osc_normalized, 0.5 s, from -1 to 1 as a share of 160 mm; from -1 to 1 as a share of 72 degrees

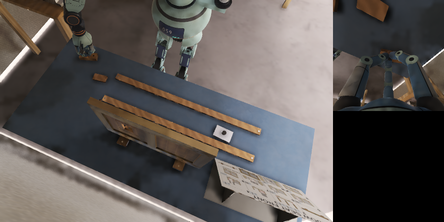R 365 -370 99, 6 -4 -100, 6 -100 4, 2, tips 0 -7 146, 10 5 146, -8 4 146. Base. Camera 874 277 1026, -36 -12 -92, -39 92 3

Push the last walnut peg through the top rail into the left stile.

[0.251, 0.860, 0.236, -0.090, -0.096, 0.144, 0.96, 0.000, 0.000, 0.000, 0.000, 0.000, 0.000, 0.000, 0.000, 0.000, 0.000, 0.000, 0.000]
